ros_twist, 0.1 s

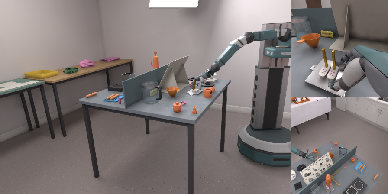R 298 -766 38, 59 -29 -76, -45 -89 -1, 35, tips 15 12 124, 15 81 125, 7 43 74. Base. Camera 2026 -981 536, -94 -12 -31, -11 99 -7

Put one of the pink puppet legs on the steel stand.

twist: {linear: {x: -0.037, y: 0.024, z: 0.051}, angular: {x: 0.00, y: 0.00, z: 0.00}}
gripper: {position: 0.036}
thumb: {thumb_x: 0.000, thumb_y: 0.000, thumb_z: 0.000}
index: {index_x: 0.000, index_y: 0.000, index_z: 0.000}
middle: {middle_x: 0.000, middle_y: 0.000, middle_z: 0.000}
cmd_vel: {linear: {x: 0.000, y: 0.000}, angular: {z: 0.00}}
